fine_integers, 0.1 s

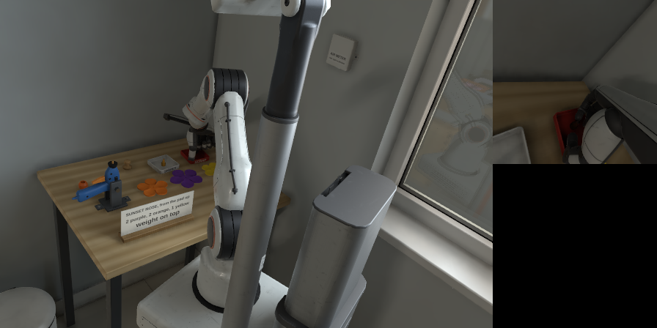R 600 -516 6, 0 1 -100, 41 -91 -1, 18, tips 24 39 155, 24 94 156, 9 62 105, -14 57 93, -31 56 84. Base. Camera -293 641 859, 42 -75 -50, -81 -56 16
60042,-51646,641,-30635,-6623,-79,1773,2380,3905,15466,2404,9435,15650,922,6180,10528,-1379,5691,9316,-3053,5552,8439,0,0,0

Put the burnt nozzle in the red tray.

59984,-51718,803,-30619,-6617,-50,654,2480,4805,15166,2504,8735,15350,922,6080,10028,-1379,5691,8916,-2953,5652,8039,-9,16,2
